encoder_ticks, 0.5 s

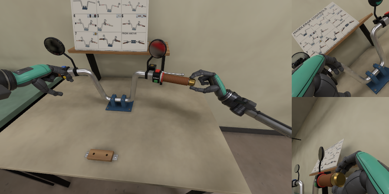R joints 47 61 -55 87 21 49 91, 555 -184 259, 17 98 -13, 61 0 79, 30, tips 14 21 124, 23 66 126, 5 67 126, -10 43 56, -22 42 51. L joints 72 109 -67 126 99 -20 -3, 475 351 277, 44 -16 -88, -83 30 -47, 51, tips 15 -14 125, 24 -79 126, 6 -80 125, -10 -40 66, -21 -40 60. Torso joints 245. Base. Head 3 34. Camera 143 5 525, 75 4 -66, 5 -100 -1
2579,2746,1426,3040,2288,2604,3082,30,14,21,124,23,66,126,5,67,126,-10,43,56,-22,42,51,2873,3287,1290,3487,3176,1818,2012,51,15,-14,125,24,-79,126,6,-80,125,-10,-40,66,-21,-40,60,245,0,0,2048,2081,2440

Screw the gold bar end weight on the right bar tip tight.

2643,2641,1447,2863,2124,2876,2764,48,15,15,124,23,77,126,5,78,125,-10,42,59,-21,39,55,2873,3288,1290,3487,3176,1818,2012,51,16,-14,125,24,-80,126,6,-81,125,-10,-40,66,-21,-40,60,245,0,0,2048,2081,2440
